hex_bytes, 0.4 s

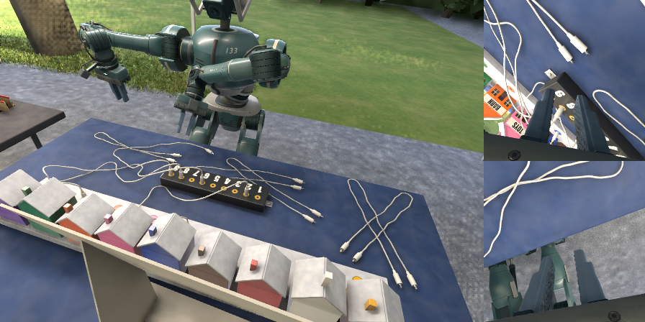R -422 423 890, 8 98 17, -90 -1 44, 24. L -177 488 781, -23 77 -59, 90 39 17, 23. Base. Camera 597, 4 62 79, 100 -7 0

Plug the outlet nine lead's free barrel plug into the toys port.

800800800800800800C8C93BB5A7B114566E475C94800800800
